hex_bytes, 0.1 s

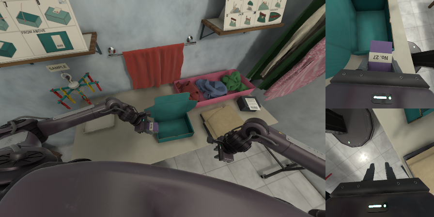R 297 635 139, -1 100 0, 21 0 98, 30. L -74 637 288, 51 86 0, 2 -1 -100, 51. Base. Head 10 55. Camera 761, 0 82 57, 100 0 0

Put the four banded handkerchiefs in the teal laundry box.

800800800800800800B968008008008008008009EC8047D680C800800
